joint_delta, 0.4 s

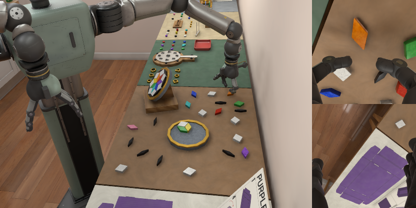R joints 135 29 -110 127 -69 33 97, 397 -103 328, 0 0 -100, 0 100 0, 126, tips 0 -75 145, 23 74 147, 0 74 147, -23 74 147. L joints 90 97 -114 74 -68 5 -123, 261 730 44, -5 1 -100, 98 -20 -5, 33, tips 0 26 129, 23 -95 136, 0 -24 131, -23 -101 130. Torso joints 813. Base. Camera 1191 -153 851, -73 37 -57, 50 86 -8

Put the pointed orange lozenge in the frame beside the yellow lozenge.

R501501500502500500500500 L473461471417533549526501t500499500i500496496m500500500r500498499 B500500500
